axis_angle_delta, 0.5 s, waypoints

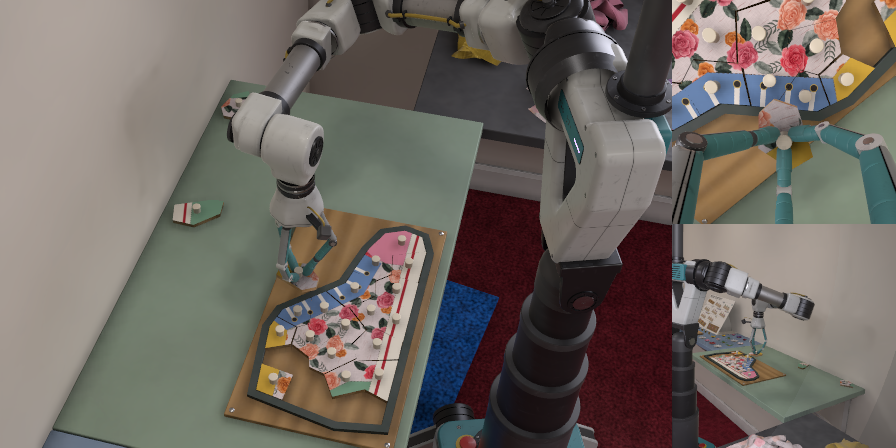R 410 -131 80, 0 0 -100, 100 -4 0, 9, tips 0 -11 199, 10 6 199, -10 6 200. Base. Camera 462 1004 1420, -7 -68 -73, -100 9 1

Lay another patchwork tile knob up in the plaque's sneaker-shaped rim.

position: 2.9 12.6 -0.8; rotation: 0.00 -0.03 1.00 14.5; gripper: 0.0; thumb: 0.0 0.6 -0.2; index: -0.7 -0.4 -0.3; middle: 0.7 -0.5 -0.3
base: 0.0 0.0 0.0
